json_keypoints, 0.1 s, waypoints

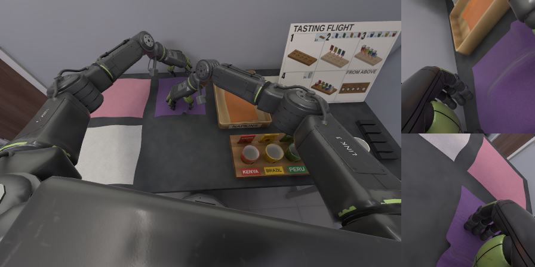R 501 169 15, 9 2 -100, -13 99 1, 58, tips 15 10 125, 21 83 126, 4 83 125, -12 81 122, -28 82 109. L 679 215 44, 33 4 -94, -32 95 -7, 44, tips 15 -18 124, 21 -76 125, 4 -76 125, -12 -77 122, -28 -79 109. Base. Head 10 60. Camera 90 14 539, 49 9 -87, 17 -98 0
{"right": {"points": [491.2, 166.3, 134.8, 506.6, 130.5, 14.8, 496.2, 207.7, 15.7], "thumb": [14.9, 10.2, 124.5], "index": [21.3, 82.9, 125.6], "middle": [4.0, 83.4, 125.3], "ring": [-12.5, 81.0, 122.0], "little": [-27.6, 82.4, 109.1]}, "left": {"points": [638.9, 210.1, 157.0, 668.5, 244.6, 41.5, 688.7, 184.5, 46.2], "thumb": [14.8, -17.5, 124.3], "index": [20.7, -76.2, 125.2], "middle": [4.1, -76.1, 125.3], "ring": [-12.4, -76.8, 121.6], "little": [-27.7, -78.8, 109.1]}, "base": [0.0, 0.0, 0.000], "head": [0.174, 1.048]}

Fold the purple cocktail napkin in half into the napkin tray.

{"right": {"points": [491.5, 162.7, 132.9, 503.2, 153.1, 13.2, 500.1, 177.6, 13.5], "thumb": [18.1, 51.1, 113.6], "index": [20.1, 60.6, 122.4], "middle": [4.0, 70.6, 123.0], "ring": [-12.5, 76.1, 122.0], "little": [-27.7, 77.7, 109.1]}, "left": {"points": [638.8, 210.4, 156.2, 668.6, 244.9, 40.7, 688.3, 184.5, 45.3], "thumb": [14.6, -17.5, 124.3], "index": [20.7, -76.3, 125.1], "ring": [-12.3, -77.1, 121.5], "little": [-27.6, -79.1, 109.0]}, "base": [0.0, -0.1, -0.001], "head": [0.159, 1.043]}
